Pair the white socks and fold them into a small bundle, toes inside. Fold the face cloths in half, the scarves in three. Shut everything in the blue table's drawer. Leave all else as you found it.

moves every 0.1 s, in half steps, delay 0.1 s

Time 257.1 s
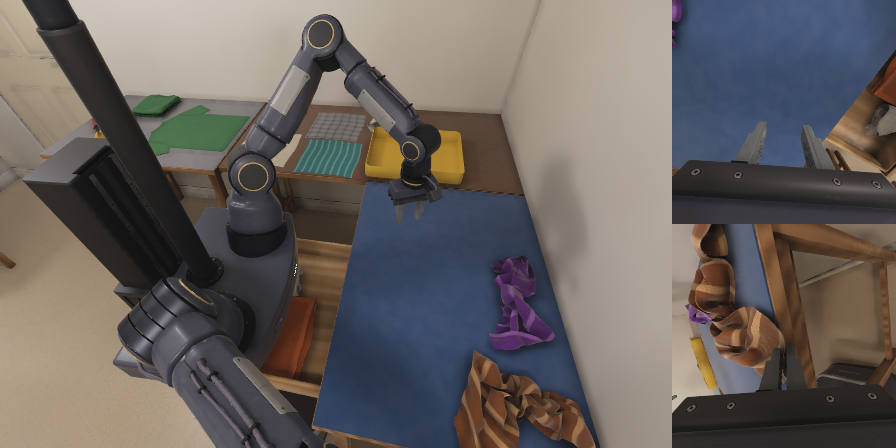C546 R563695271530566569474575440004e489606254 L542653400500600499403500477043e491557448

R501490506498500500495
hold
R498498502500500500500
R498498500
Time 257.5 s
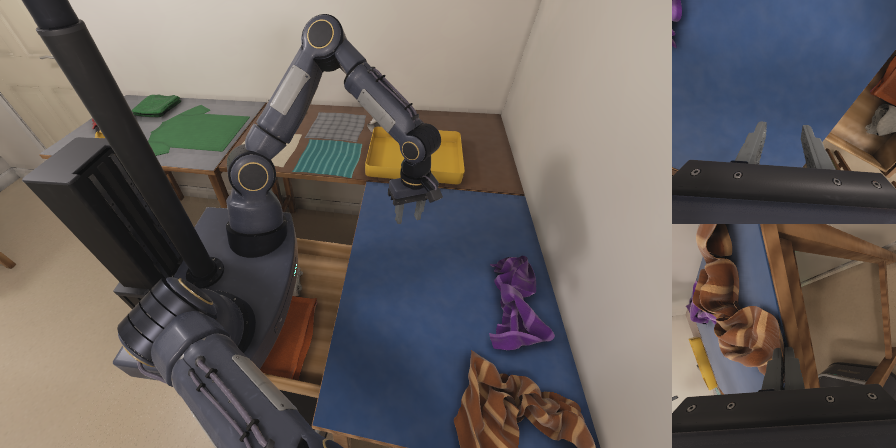C546 R563693271530566569474575440002e490604255 L542653400500600499403500477043e491557448

hold
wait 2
R498492502
R498484502
R499472504
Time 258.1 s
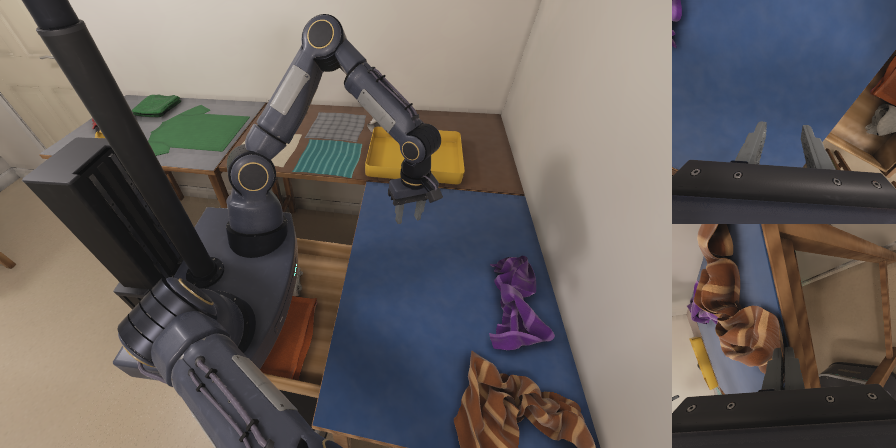C546 R563692272530566569474575440002e489603255 L542653400500600499403500477043e491557448

R499464504
R499456506
R499448510498498500500
R496440515492498503500
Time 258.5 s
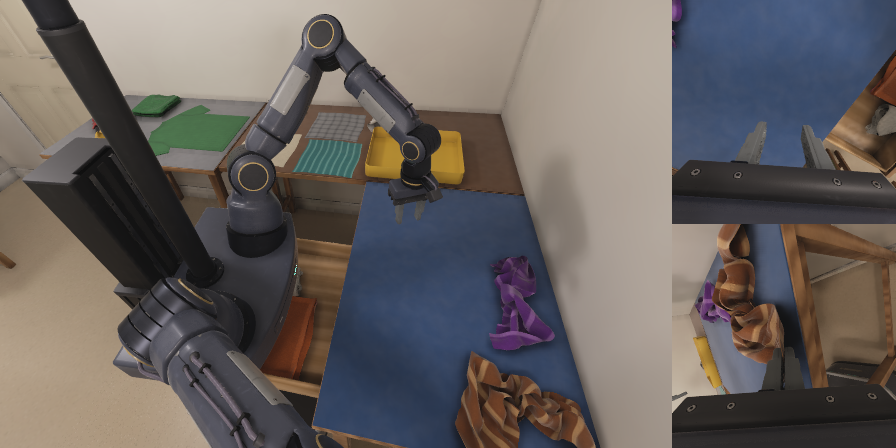C546 R563684273530566568474575439002e488596255 L542653400500600499403500477043e491557448

R494434517489496506500
R491434522487496506500
R485436524487496506500
R484438527488496504500
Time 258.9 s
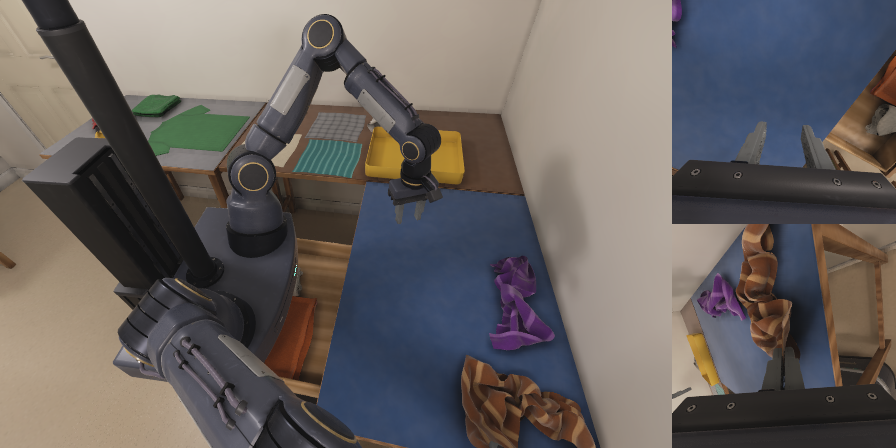C546 R562670277526573563472568432002e486581260 L542653400500600499403500477043e491557448

R482438529488496504500
R480438531487496506500
R480440531487496506500
R480442531488496504500
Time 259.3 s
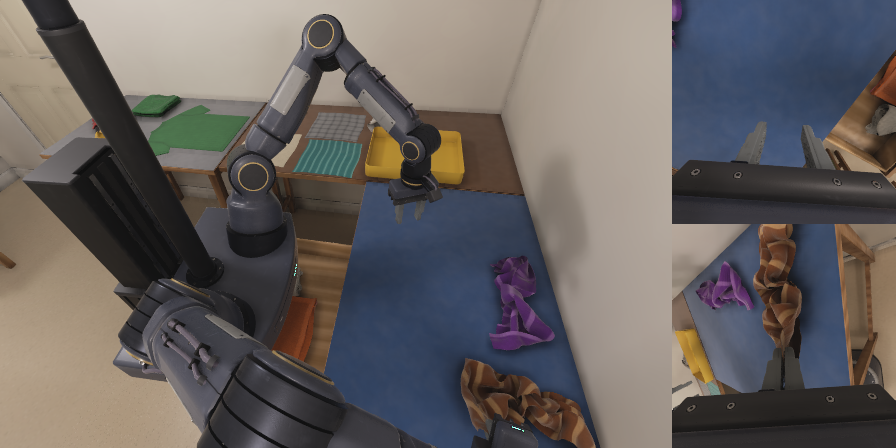C546 R558658283522580556472560425002e482567267 L542653400500600499403500477043e491557448

R480440531488496502500
R478440531488496498500
R478440531489496494500
R476442532489496492500
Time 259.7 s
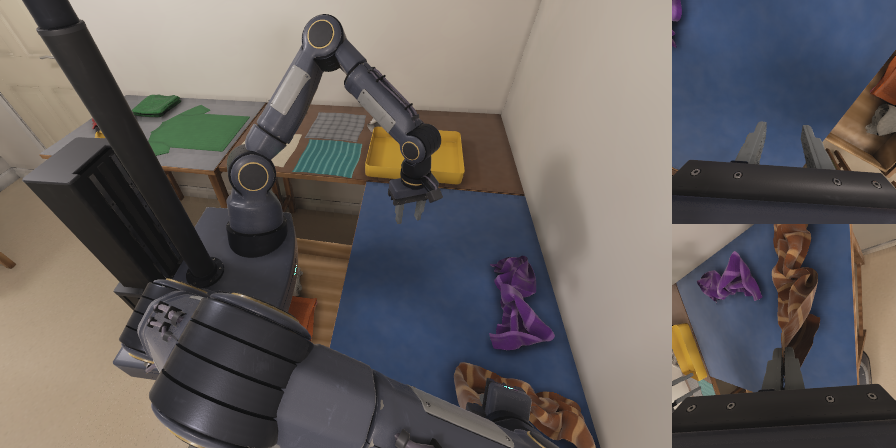C546 R554646289522584550475554420002e475556273 L542653400500600499403500477043e491557448

R474440532488496490500
R474444532490498489500
R472442532490498489500
R470444533489496492500
